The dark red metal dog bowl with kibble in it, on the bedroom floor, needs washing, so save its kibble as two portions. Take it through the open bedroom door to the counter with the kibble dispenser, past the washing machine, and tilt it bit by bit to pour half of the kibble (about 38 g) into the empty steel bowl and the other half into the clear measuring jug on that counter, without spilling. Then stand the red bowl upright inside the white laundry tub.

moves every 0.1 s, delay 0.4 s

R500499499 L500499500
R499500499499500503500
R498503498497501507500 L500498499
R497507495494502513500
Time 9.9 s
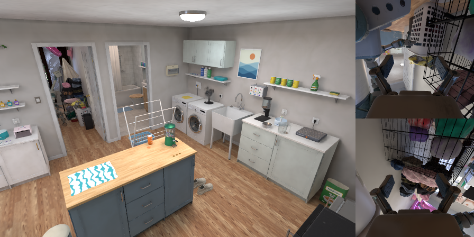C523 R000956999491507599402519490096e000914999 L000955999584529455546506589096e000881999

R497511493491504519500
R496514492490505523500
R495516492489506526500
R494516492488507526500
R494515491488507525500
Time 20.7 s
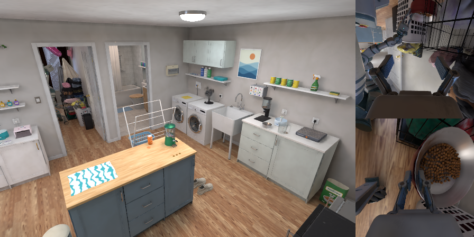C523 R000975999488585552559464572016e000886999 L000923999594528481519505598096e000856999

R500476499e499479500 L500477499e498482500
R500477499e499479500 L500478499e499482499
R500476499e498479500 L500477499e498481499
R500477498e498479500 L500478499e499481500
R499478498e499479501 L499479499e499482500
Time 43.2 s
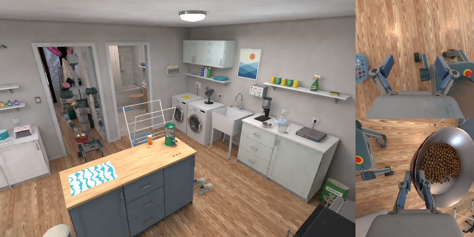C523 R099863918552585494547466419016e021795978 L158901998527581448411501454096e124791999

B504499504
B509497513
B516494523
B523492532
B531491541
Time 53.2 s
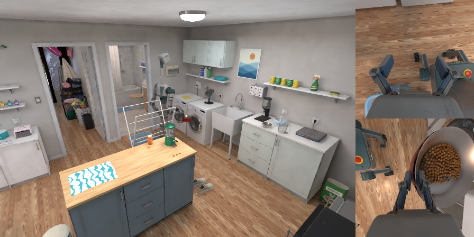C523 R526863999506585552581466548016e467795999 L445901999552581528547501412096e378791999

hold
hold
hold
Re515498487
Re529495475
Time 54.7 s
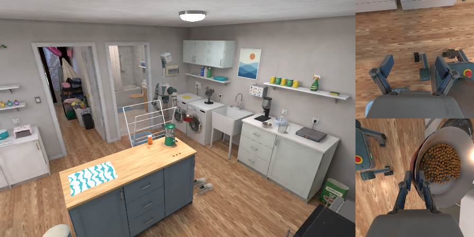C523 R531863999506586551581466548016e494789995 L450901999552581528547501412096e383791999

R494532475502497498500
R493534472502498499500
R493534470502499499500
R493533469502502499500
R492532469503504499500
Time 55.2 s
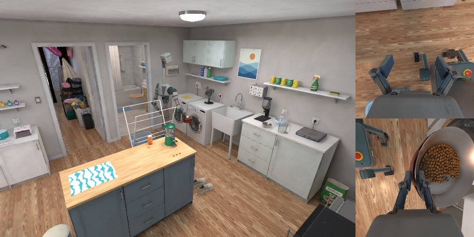C523 R529874999503584554578464551016e507783991 L450901999552581528547501412096e382791999

R493530470503506499500
R496527469503509498500e512501515
R497522472503512498500e495507510
R496517477504514499500e483510506
R497513480503516499500
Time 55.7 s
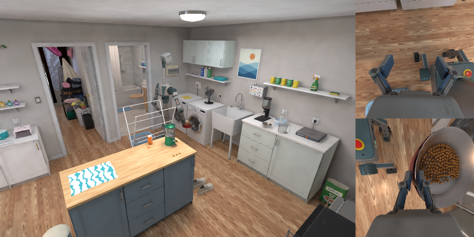C523 R525893999505582558579461547016e513782995 L450901999552581528547501412096e382791999

R498508484503517498500
R500504488503518498500
R501501491502518498500
R502498494502518499500
R502496497502518500500
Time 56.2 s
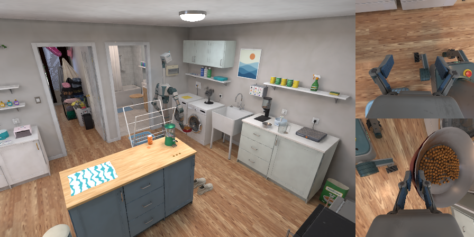C523 R524905999522578558588458522016e505787998 L450901999552581528547501412096e383791999

R503493499501518500500
R503490501500518500500
R504487503500518500500
R506484506500518500500
R509479511499517500500e489500496
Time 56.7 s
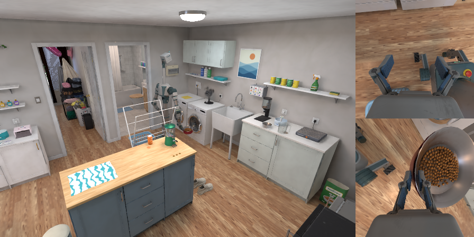C523 R525906999540577551591458492016e496789997 L450901999552581528547501412096e383791999

R511474515498517501500e501498495
R513466520498515503500
R515459524498512503500
R517455526498509502500
R517454526498505502500
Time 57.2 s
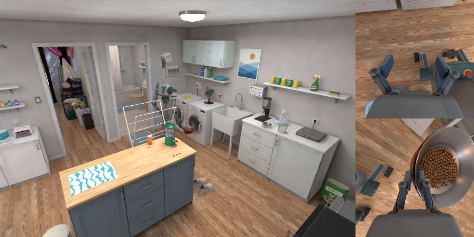C523 R529899999552578533584461462016e486789993 L450901999552581528547501412096e383791999

R516453525499502501500
R516452524499501500500e520496501
R515451524499499500500
R515450523
R514450522500497499500
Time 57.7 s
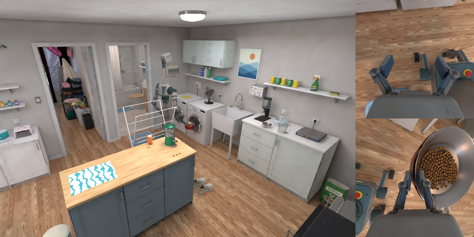C523 R536878999551584518576465445016e493787991 L450901999552581528547501412096e382791999

R513450521500496499500
R512449521500496498500
R511449520500496498500
R510448519500495499500
R509447518500494499500e525494513
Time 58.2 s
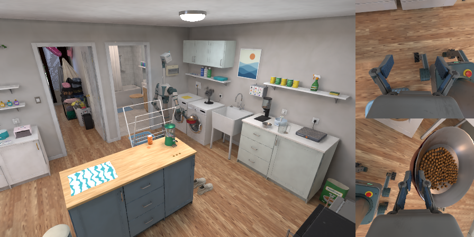C523 R545850999548586518579467447016e505784992 L450901999552581528547501412096e383791999

R509447517500494498500e526493514
R507447516500493498500e523493516
R506446514500493498500e527489515
R504445513501492498500e528486516
R503445512501491499500e527486517
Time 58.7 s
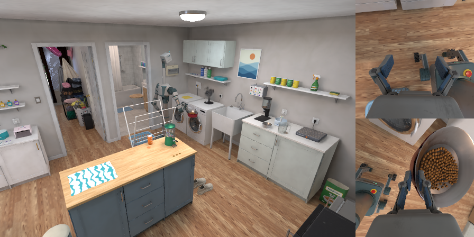C523 R550823999545586523583468455016e517782997 L450901999552581528547501412096e382791999

R503445511500491498500
R502444510501491498500
R500444509501490498500
R499443508501489497500e529476519
R498446506501490496500e534466512
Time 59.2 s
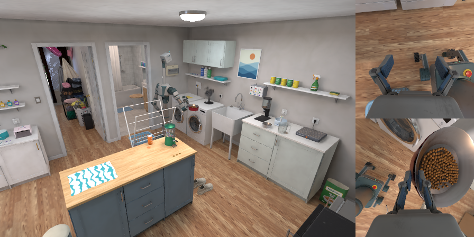C523 R552794999541586530590469468016e531775999 L450901999552581528547501412096e382791999

R497457504501492496500e528469509
R497469503501494497500e518477507
R498483501500497498500e510487504
Re504495501
R499497500
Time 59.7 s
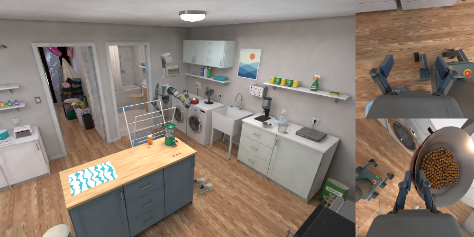C523 R552768999536585537593467485016e543765999 L450901999552581528547501412096e382791999

hold
hold
R498497500500500498500
hold
hold
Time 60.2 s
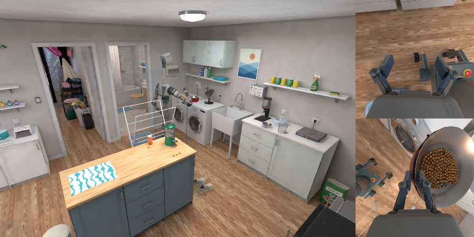C523 R551761999535585539593466490016e548759999 L450901999552581528547501412096e382791999

R498497500
B502498500
B506494500
R500498500 B511487500
B517481500
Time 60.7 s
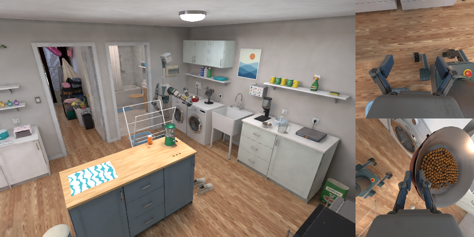C523 R551761999536585539593465490016e548759999 L450901999552581528547501412096e382791999

B522474500
B527469500
B532464500
B536460501
B539457501
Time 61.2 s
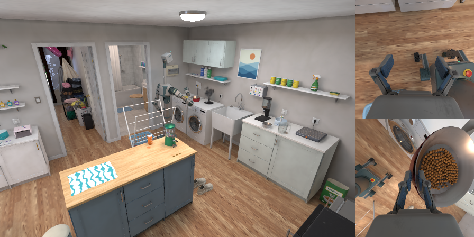C523 R558760999536585539593465490016e555759999 L458901999552581528547500412096e389791999

B541454500
B543451500
B545449500
B546449500
B546448500
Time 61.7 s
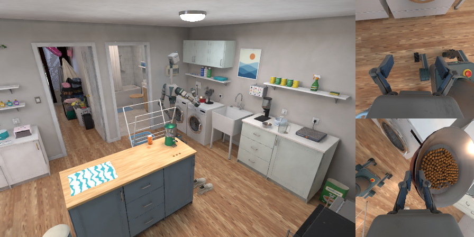C523 R591761999536585539593465490016e588759999 L490901999552581528547501412096e423791999

B545449501
B544451501
B542453500
B539456500
B535460500
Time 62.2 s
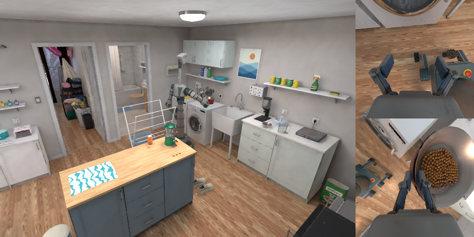C523 R628761999536585539593465490016e625759997 L527901999552581528547501412096e459791999

B531465500
B527470500
B522475500
B517481500
B512487500
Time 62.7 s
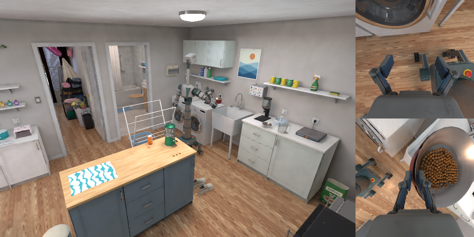C523 R657761999535585539593466490016e651759992 L555901999551581528547501412096e485791999

B506494500
B501497500
B501493500
B503486500
B504479501
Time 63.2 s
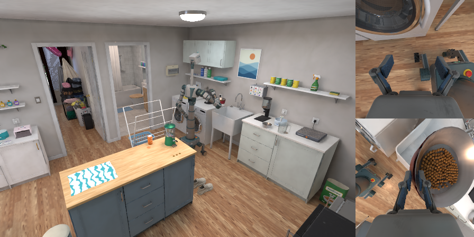C523 R671761999535585540593466490016e668760989 L570901999551581528547501412096e502791999

B505473501
B507466500
B509460500
B510456500
B510452500
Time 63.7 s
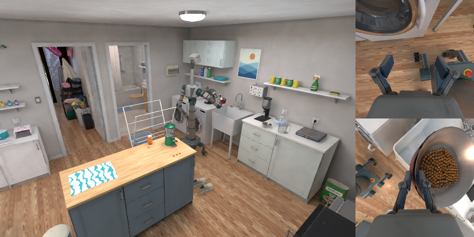C523 R676760999536585539593465491016e674759982 L575902999552581528547500412096e508791999

B511447500
B513442500
B514438500
B514436501
B515433501
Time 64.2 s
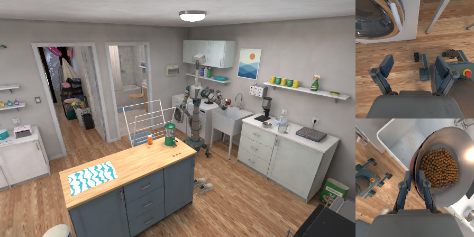C523 R696761999536585539593465490016e694759964 L595901999552581528547500412096e528791999

B515431500
B515431500
B515431500
B515431500
B515432501
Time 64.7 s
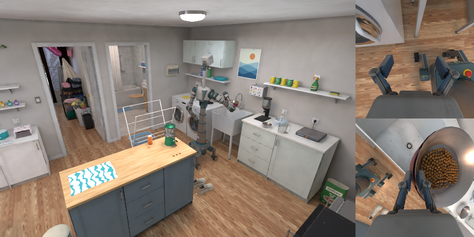C523 R724761999536585539593465491016e721759940 L623901999552581528547501412096e555791999

B514434501
B514436500
B513438500
B512442500
B512447500
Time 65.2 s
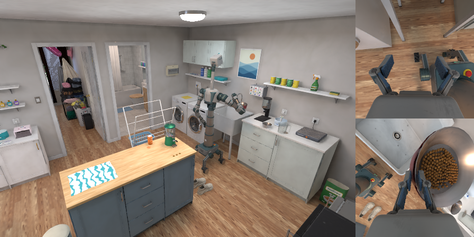C523 R753761999535585540593465491016e750759915 L652901999551581528547501412096e584791999

B511452500
B509457500
B508463500
B507469500
B506474500
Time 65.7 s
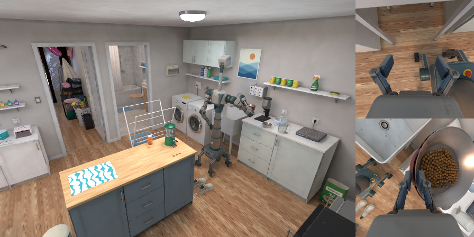C523 R777761977535585540593466491016e774759894 L675901999551581529547501412096e607791989

B504481501
B503488500
B501494500
B500495500
B499490500
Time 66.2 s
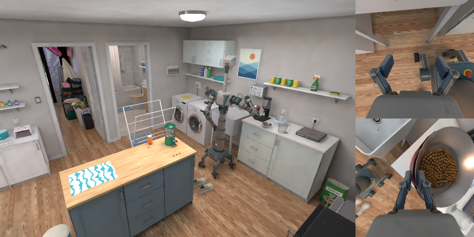C523 R789761967535585540593466491016e787760884 L688901999551581529548501412096e620791979

B499481500
B499471500
B499462500
B499455500
B498449500
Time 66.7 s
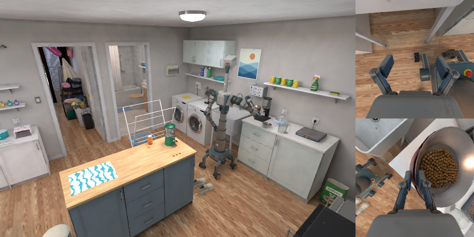C523 R791760965536585539593465491016e790759879 L690902999552581528547500412096e623791974

B498444500
B498440500
B498437500
B498434500
B498432499
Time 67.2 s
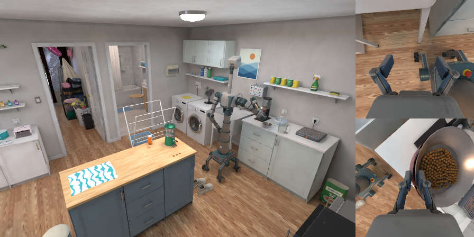C523 R807761941535585539593465491016e804759855 L706901988552581528548501412096e638791951

B498431499
B498432500
B498434500
B498437500
B498443500
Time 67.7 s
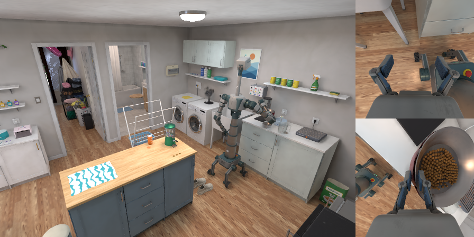C523 R827761911536585539593465491016e825759826 L726901958552581528547501412096e659791922

B498448500
B498455500
B499462500
B499469500
B499478500
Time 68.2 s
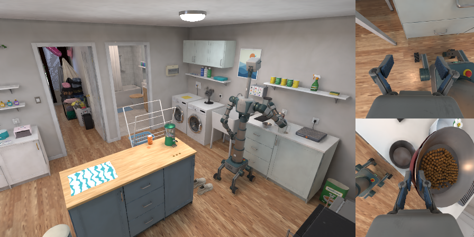C523 R847761882535585540593466490016e844759799 L745901930551581529547501412096e677791894

B499487500
B500495500
hold
hold
hold
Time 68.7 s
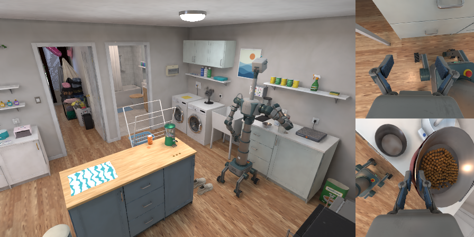C523 R855761870535585540593466491016e853760788 L754901918551581529547501412096e686791883

hold
hold
R497496503500502499500e504495506 L500498499
R492495512500505500500e509490518
R488493522499508502500e513485531
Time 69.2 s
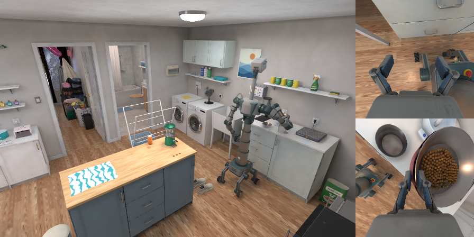C523 R854761871535585539593465491016e853759787 L753901918552581528547500412096e686791882

R484491528499510503500e514482540
R482488533500512504500e511480546
R481487536501513506500e508480545
R482487536502513508500e504478543
R482489536503514508500e503477538
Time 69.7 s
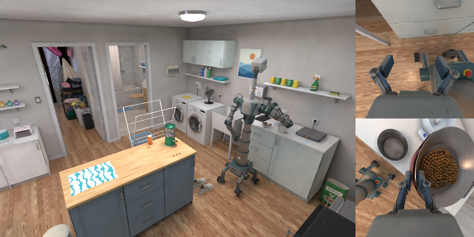C523 R852759877536587535593469482016e856756794 L754901918552581528547501412096e686791882

R483493536504514509500e500478534
R485496536505515510500e498481529
R486498535506515510500e498483524
R487500533506514510500e498483521
R489500532507514510500e497488517
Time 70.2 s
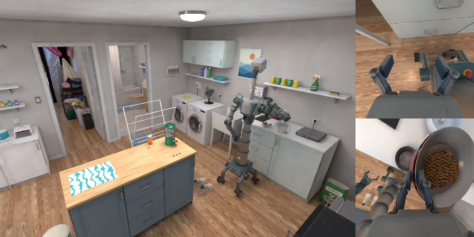C523 R843755898530591528589484456016e859744819 L753901918552581528547501412096e686791882

R490498531508514511500e493498517
R491498530509514511500e490506516
R492498528509514510500
R492497526510513510500
R493497524511513509500
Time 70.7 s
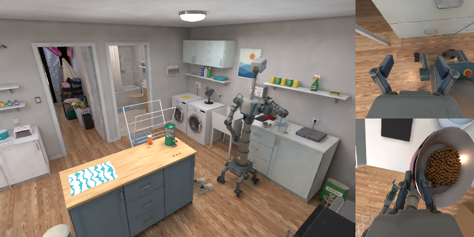C523 R836756919516593533571512431016e857735835 L753901918552581528547501412096e686791882

R494497522511513509500
R495498518511512508500
R496498513509509506500
R497497507506506503500
R498497502503503501500
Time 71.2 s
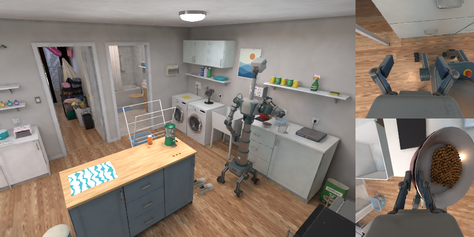C523 R832756934508588547546538420016e851741841 L753901918552581528547500412096e686791882

hold
R500497498500500501500
hold
hold
hold
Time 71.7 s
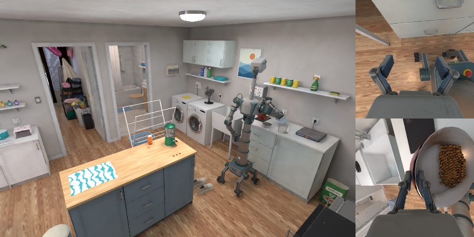C523 R831756939508583555535549420016e849745842 L753901918552581528547500412096e686791882

hold
R499498497
R499498496499500500500
hold
hold
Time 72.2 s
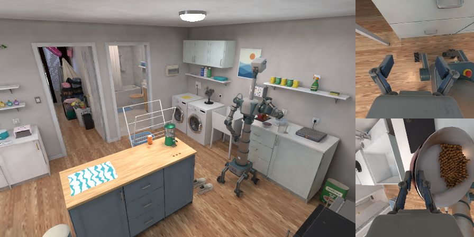C523 R831756939507584555535549420016e849745842 L753901918552581528547500412096e686791882

R500497498
hold
hold
hold
hold
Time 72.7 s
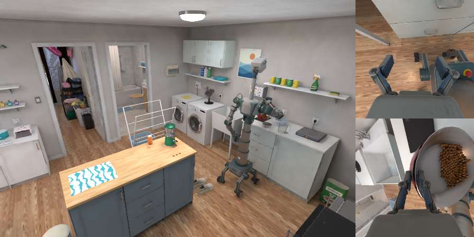C523 R831756939507584554534549420016e849745841 L753901918552581528547500412096e686791882

hold
R501500497501500500500
R502502497501500501500
R505505496502500503500
R507506494504500504500
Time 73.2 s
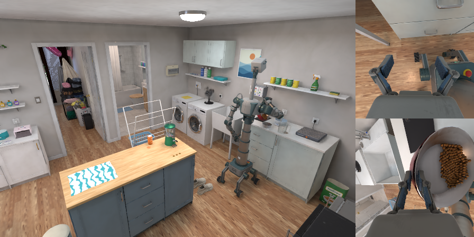C523 R831756939507584554534549420016e849745841 L753901918552581528547500412096e686791882

R507504492505500504500
R507499491505500504500
R506495490506500504500
R506495488507500505500
R506495488507500505500
